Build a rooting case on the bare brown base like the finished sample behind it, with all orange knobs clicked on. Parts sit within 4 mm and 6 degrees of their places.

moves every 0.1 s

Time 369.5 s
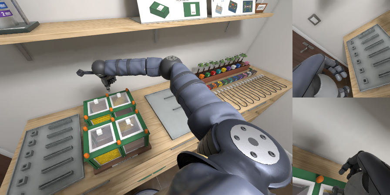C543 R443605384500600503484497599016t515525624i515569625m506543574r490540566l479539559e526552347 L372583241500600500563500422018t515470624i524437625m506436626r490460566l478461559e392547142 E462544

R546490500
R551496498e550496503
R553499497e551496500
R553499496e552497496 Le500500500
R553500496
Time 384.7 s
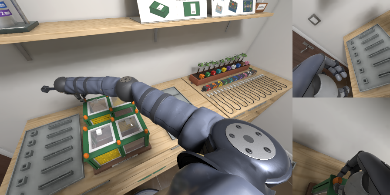C543 R402619369500600502484498599005t515531624i516559625m507544564r490542557l478541552e485561324 L371583241500600500563500422018t515470624i524437625m506436626r490460566l478461559e392547142 E462544

R501502500t501507498i501493498
R501502500t501505498i501495498
R500502500t501503499i501497499m500500501
Rt500501500i500499500
Rt500500501i500501500m500499500
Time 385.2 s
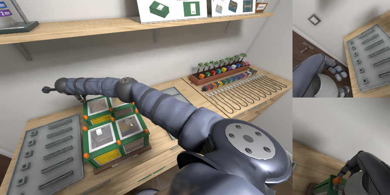C543 R402620370500600502484498599007t515530624i516559626m507545564r490542556l478542551e485562324 L371583241500600500563500422018t515470624i524437625m506436626r490460566l478461559e392547142 E462544

Rt500498500i499502500m500500499
Rt500497500i499503500
Rt500496500i499504500
Ri500507500m500501504r500500502l501498503
Rt500499500m500499504r500498506l500499503
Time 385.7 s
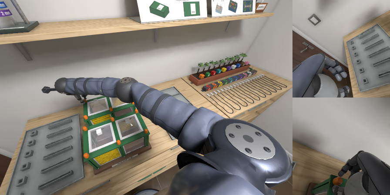C543 R402620370500600502484498599014t515526625i515565626m507545565r490542558l478541553e485562324 L371583241500600500563500422018t515470624i524437625m506436626r490460566l478461559e392547142 E462544

Rm499499508r500500505l501498505
Rm499499505r500499503l500499503
R501499500m500501504r500500502
R501493500m500500502r500500502l500500502
R502485500m500500502r500500502
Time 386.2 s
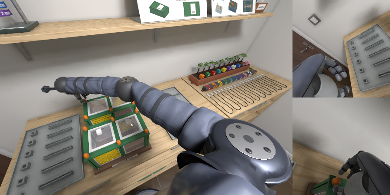C543 R402618370500600502484498599015t515526624i515568626m506544572r490541563l478540557e485561325 L371583241500600500563500422018t515470624i524437625m506436626r490460566l478461559e392547142 E462544

R506476500500499500500m500500502r500500502
R513470500500497500500m500500502r500500502l500500502
R525470500500496500500m500500502e532482527
R535474499500495500500r500499501l501500501e543482531 Le500499500
R543480497499494500500r500499501e550485531
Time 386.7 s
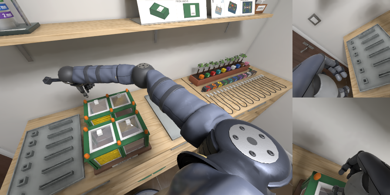C543 R414604369499600503477497597015t515526624i516568626m506544574r490540566l478540559e499553336 L371584241500600500563500422018t515470624i524437625m506436626r490460566l478461559e392546142 E462544

R549487496499494500500
R550487495499494500500l500499500
R551490494499494499500
R551490494499493499500
R551490494499493499500
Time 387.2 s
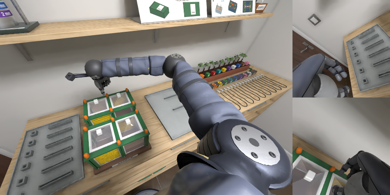C543 R442598366499600502465498594015t515526624i516568626m506544574r490540566l478539559e529550347 L371583241500600500563500422018t515470624i524437625m506436626r490460566l478461559e392547142 E462544

R552490494499494499500e556494504
R552491494499494499500e555494500
R551491494499493499500e555497496
R551490494499493499500e555498492
R551490494499494500500e555497487 Le501499500
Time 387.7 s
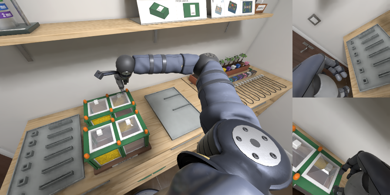C543 R470593363499600501454498589015t515526624i516568626m506544574r490540566l478539559e560549346 L371584241500600500563500422018t515470624i524437625m506436626r490460566l478461559e392547142 E462544

R550490494499494500500
R550490494499493499500
R550489495499493499500
R551491494499494499500
R550491493499494500500
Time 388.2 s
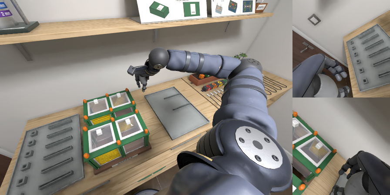C543 R495587360500600501445499584015t515526624i516568626m506544574r490540566l478539559e589549334 L371583241500600500563500422018t515470624i524437625m506436626r490460566l478461559e392546142 E462544

R547492493499494500500
R543493494500495499500
R533495495500496499500
R522497496499497500500
R511498498
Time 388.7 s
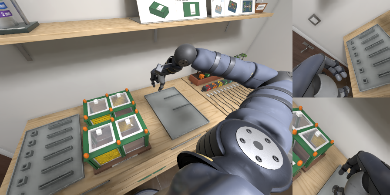C543 R515584357500600500438500578015t515526624i516568626m506544574r490540566l478539559e607551317 L371583241500600500563500422018t515470624i524437625m506436626r490460566l478461559e392546142 E462544

hold
hold
hold
hold
hold
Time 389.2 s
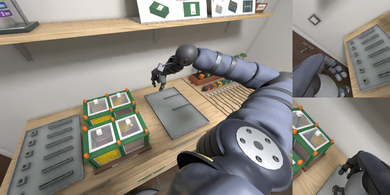C543 R516584357500600500438500578015t515526624i515568626m506544574r490540566l478539559e608551316 L371583241500600500563500422018t515470624i524437625m506436626r490460566l478461559e392546142 E462544

hold
hold
hold
hold
hold
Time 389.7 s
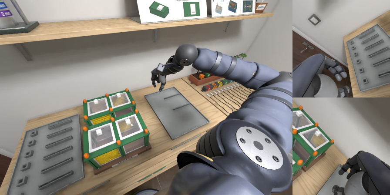C543 R516584357500600500438500578015t515526624i516568626m506544574r490540566l478539559e608551316 L371583241500600500563500422018t515470624i524437625m506436626r490460566l478461559e392546142 E462544

done
